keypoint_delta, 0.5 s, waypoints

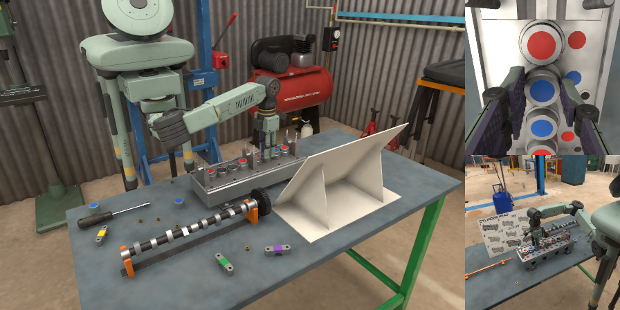R 110 536 1038, 0 100 0, -50 1 86, 33. Base. Camera 652, -1 47 88, 100 3 0

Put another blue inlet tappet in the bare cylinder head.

R500500500507500487492500513 B500500500
